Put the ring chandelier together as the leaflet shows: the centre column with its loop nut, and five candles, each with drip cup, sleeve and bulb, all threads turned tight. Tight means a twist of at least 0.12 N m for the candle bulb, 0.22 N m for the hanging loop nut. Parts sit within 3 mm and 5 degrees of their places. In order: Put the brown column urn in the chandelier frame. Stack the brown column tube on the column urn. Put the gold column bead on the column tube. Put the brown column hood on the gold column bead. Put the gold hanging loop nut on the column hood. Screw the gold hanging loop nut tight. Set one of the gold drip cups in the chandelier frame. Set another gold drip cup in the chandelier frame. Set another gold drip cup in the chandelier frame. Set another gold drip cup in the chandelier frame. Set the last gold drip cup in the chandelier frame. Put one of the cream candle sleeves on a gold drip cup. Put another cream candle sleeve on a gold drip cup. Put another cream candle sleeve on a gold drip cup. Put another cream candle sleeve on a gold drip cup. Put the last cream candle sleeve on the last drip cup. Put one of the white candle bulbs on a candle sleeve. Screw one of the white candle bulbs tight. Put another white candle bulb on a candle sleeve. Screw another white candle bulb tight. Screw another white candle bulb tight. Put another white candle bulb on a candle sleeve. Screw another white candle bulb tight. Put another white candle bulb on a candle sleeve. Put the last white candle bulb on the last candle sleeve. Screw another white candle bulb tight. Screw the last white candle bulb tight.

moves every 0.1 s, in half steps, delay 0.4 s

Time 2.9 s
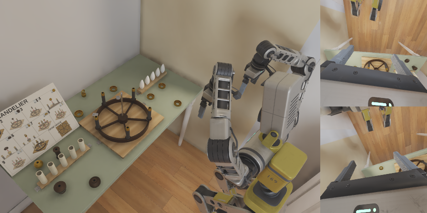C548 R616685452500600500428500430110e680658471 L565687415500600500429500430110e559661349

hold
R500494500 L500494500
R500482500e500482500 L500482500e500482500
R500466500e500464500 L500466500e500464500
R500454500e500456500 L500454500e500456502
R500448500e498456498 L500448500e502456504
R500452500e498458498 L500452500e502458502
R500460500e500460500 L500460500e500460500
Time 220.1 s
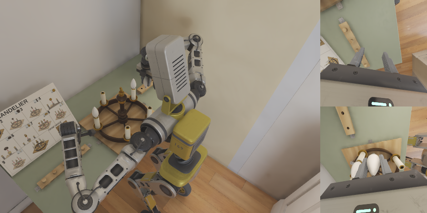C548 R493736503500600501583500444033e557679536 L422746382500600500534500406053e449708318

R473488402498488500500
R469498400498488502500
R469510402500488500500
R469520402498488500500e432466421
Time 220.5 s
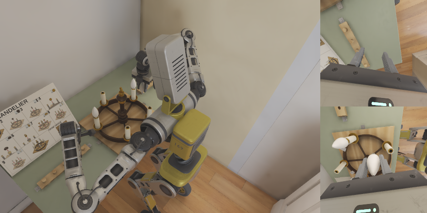C548 R488729482500600501587500452033e542668529 L422746382500600500534500406053e449708318

R467528404498488500500e449452403
R467532408500490502500e456456393
R468534414498490502500e464466390
R470534424498490502500e473476400
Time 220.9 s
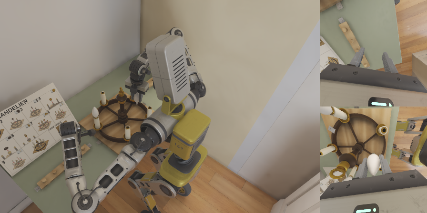C548 R482728460500600501592500460033e525662516 L422746382500600500534500406053e449708318

R481532455e481490435
R491528485 L500500500
R496518500
R500510502
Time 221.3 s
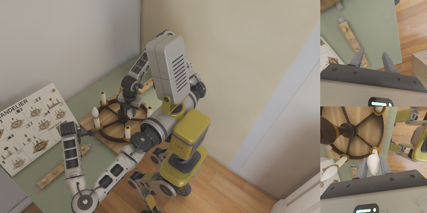C548 R475735439501600501595500468033e514653493 L422747382500600500534500406053e449708318

R500506502
hold
hold
R500500500
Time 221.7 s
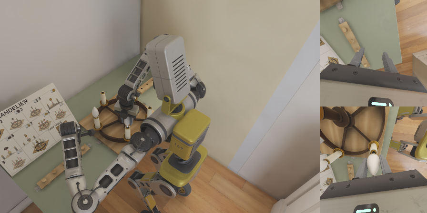C548 R473741433500600500595500470033e511652484 L422746382500600500534500406053e449708318

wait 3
R500502498
R500506498
R500510500
R500512500
R500512500
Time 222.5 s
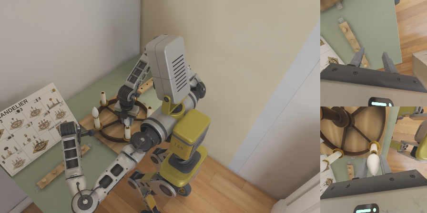C548 R473742433500600500595501470033e511653484 L422747382500600500534500406053e449708318

R500510500
R500508500
hold
R500502500
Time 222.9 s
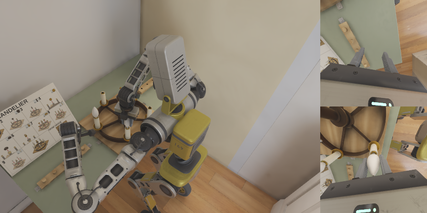C548 R473744433500600500595501470033e510653484 L422747382500600500534500406053e449708318

hold
hold
R500502500500500498523 L500500500500500500503
hold
R500502500500500500500
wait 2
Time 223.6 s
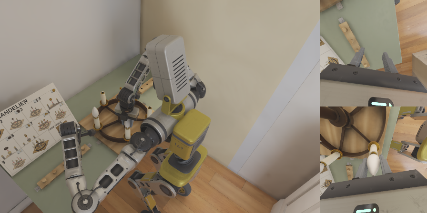C548 R473745433500600500595500470033e510654483 L422747382500600500534500406053e449708318

hold
R500484502 L509490509500490500500
R502458506 L522472526500472500500
R510450529e540474521 L537454545500454500500
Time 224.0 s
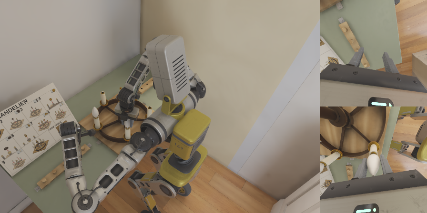C548 R473745433500600500595500470051e510654483 L422747382500600500534500406056e449708318

R525460566e559468540 L550442556500438500500
R535470592 L555438562500428500500
R537476600 L557438564500426500500e448452560
R537480600 L556442558500424500500
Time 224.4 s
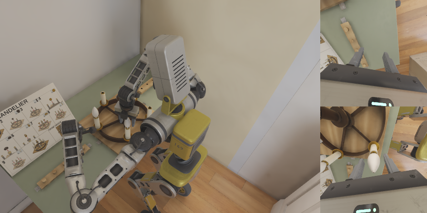C548 R473741434500600500595500470056e511652485 L424744385500600500543500410056e447708319

R538480602 L556448550500422500500
R536484602 L555458540500422498500
R534490604e574528573 L553464532502422498500
R532496604 L550470526502422498500
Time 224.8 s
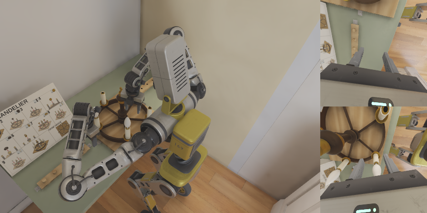C548 R479734451500600500595500470056e526648498 L435730398500600500582500442056e435700330

R528504606 L548474523500422500500e500450530
R526510606 L548474521500422500500
R526512606 L548474521502422498500
R524514607e558564550 L546480523500422498500
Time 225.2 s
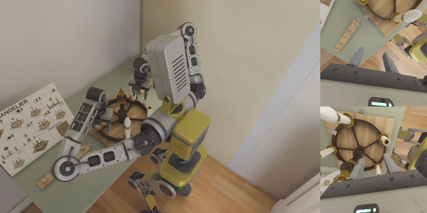C548 R487730474500600500595500470056e543652514 L448720407500600500600500497056e429689342

R522516609e554574548 L542488523500422500500
R522516611e549570537 L536496525500422500500
R522514609e544564527 L530506528500422498500
R522514607e540556519 L522514530500424498500
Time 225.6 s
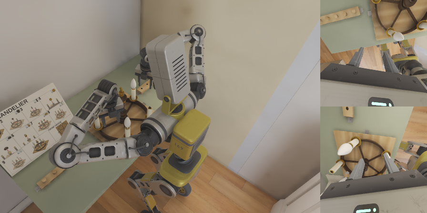C548 R494732497500600499595500470056e558661526 L458714412500600500584500554056e430678348

R524518609e533550514 L516522533500424500500
R524520607e527542510 L515528535500422500500
R524524607 L513532535502422500500
R524528605 L513534535502424500500
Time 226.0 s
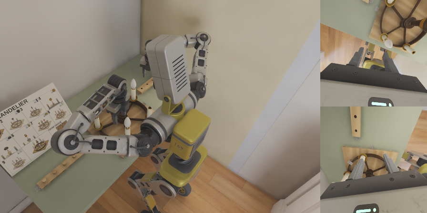C548 R499735520500600499595500470056e570677534 L467714418500600500540500592056e432668355

R526532602 L513534535500424500500e523466538
R526536602 L510542531500432500500
R526540602 L510558525500446500500
R523544595 L505570516500464500500
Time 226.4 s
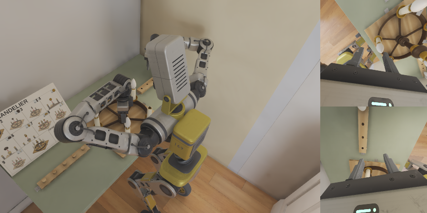C548 R504740544500600499595500470056e576686537 L470719426500600500482500598056e435661362

R522546587 L503570508502484500500
R517546565 L502560502502496500500
R506542532 L500546498
R499530510 L500530498
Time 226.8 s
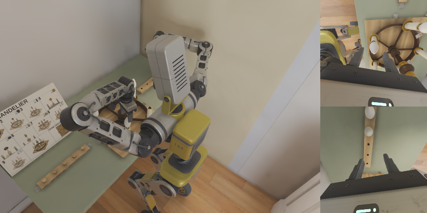C548 R510748566500600499595500470056e576691538 L473730432500600500436500577056e439655372

R498514502 L500514500
hold
L500500500
L500500500
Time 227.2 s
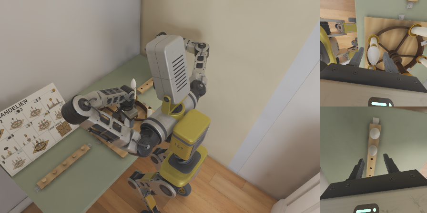C548 R514758579500600499595500470056e573695539 L473743433500600500431500572056e437656379

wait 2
R498524500
R498550500
R500568500e496528504
R500572500e494530504
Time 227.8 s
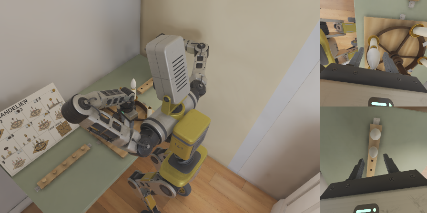C548 R514759579500600500595500470056e573695539 L473745433500600500431500572056e437657380

R500560500e490524505
R498540500
R500518498
R500504500
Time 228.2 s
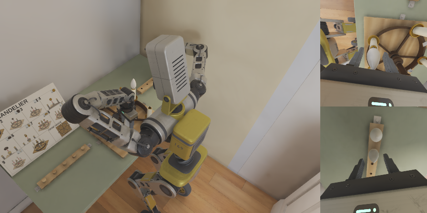C548 R513769579500600500595500470056e572699540 L473745433500600500431500572056e437657380

R500500500
hold
R500500500500500500460 L500500500500500500460
R500500500500500500460 L500500500500500500460
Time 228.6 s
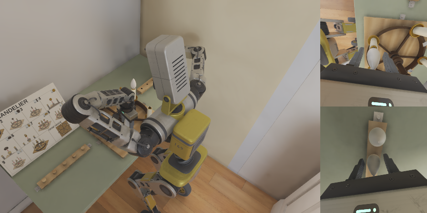C548 R513778579500600500595500470056e570702541 L473745433500600500431500572056e437657380

R500500500500500500460 L500500500500500500460
R500500500500500500490
R500496500500500500490 L500500500500506500500
R498474498500500500490 L500500500500542500500
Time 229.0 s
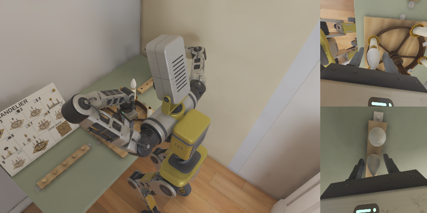C548 R513778579500600500595500470044e570702541 L473745433500600500431500572041e437657380

R493452492 L500500500500582500500
R472442472 L500500500500600500500
R450444452 L500500500500604500500e476528504
R439448438 L500500500500604500500
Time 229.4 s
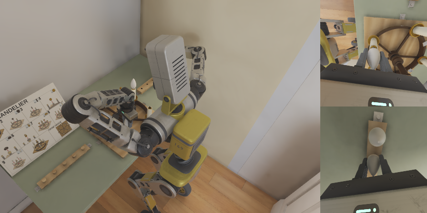C548 R513778579500600500595500470033e571702541 L473745433500600500432500573033e437657380

R435454435 L500502500500602500500
R435456435 L500502500500602500500
R433458435 L500502502500604500500e484526503
R433462433e450470496 L500502502500604500500
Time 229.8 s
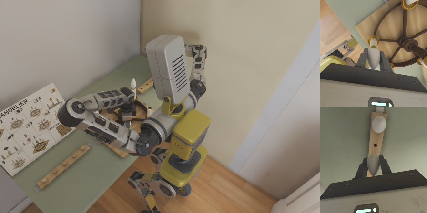C548 R507767573500600500595500470033e570698540 L473745433500600500495500600032e431663381

R431466431 L500502502500602500500
R431472431 L500502502500602500500
R431478431 L500502502500604500500
R429480429 L500502502500604500500e490520505
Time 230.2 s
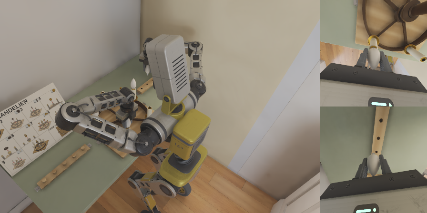C548 R493757559500600500595500470033e562693540 L473745433500600500568500574032e427669381

R427482429 L500502502500602500500
R427482429 L500502502500602500500
R429482431 L500502502500604500500
R429482431 L500502502502604500500e492520503
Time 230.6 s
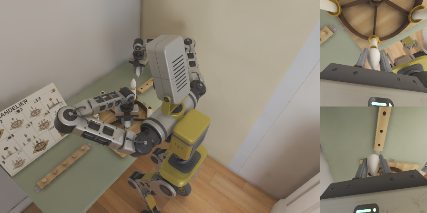C548 R477750543500600500595500470033e549688539 L473745433500600500600500504032e424676382

R429482429 L500502502502604500500
R429480429 L500502502500602500500
R429480429 L500502502500602500500
R429480429 L502502502502604500500e494518502
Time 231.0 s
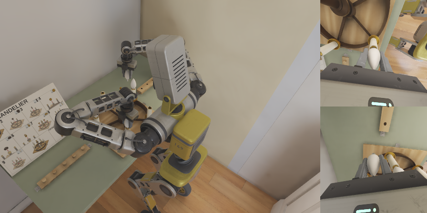C548 R461746528500600500595500470033e533685533 L473745433500600500573500432032e422681383

R431480431 L502502500500604500500
R433482433 L500502500500604500500
R441488440 L500502500500604498500e496520502
R465504462 L500502500500602500500
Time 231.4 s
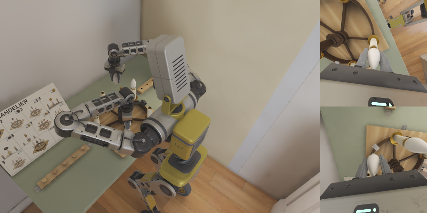C548 R445742512500600500595500470033e516683524 L473745433500600500504500400032e420686384

R487518487 L500502500500602500500
R496518500 L500502500500604500500
R500512500 L500502500500604500500e496516502
R500506500 L500502500500604500500
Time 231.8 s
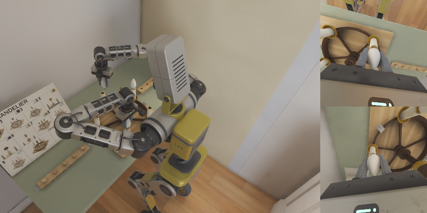C548 R431738497500600500595500470033e502684509 L473745433500600500431500427032e419690385

R500504502 L500502500500600500500
L500502500500584500500
L500502500500568500500e498508500
L500502500500560500500e498516504
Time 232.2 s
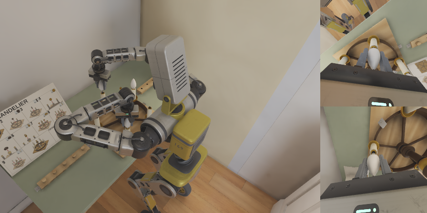C548 R429741495500600500595500470033e500685508 L473745433500600500400500497032e418694386

L500502500500544500500e497544512
L500502500500522500500
hold
hold
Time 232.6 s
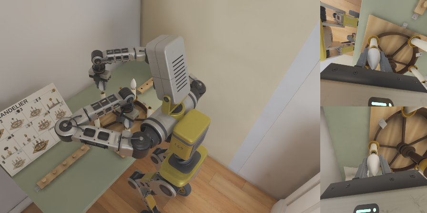C548 R429742495500600500595500470033e500686508 L473746433500600500419500558032e418698387

hold
hold
R502502502498498500500
R502506502
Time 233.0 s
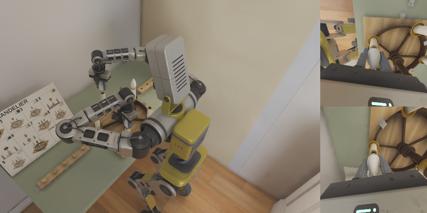C548 R429742495500600500595500470033e500686508 L473746433500600500433500574032e418703389

R500512500
R498512500
R498510500
R500508500
R500508500
hold
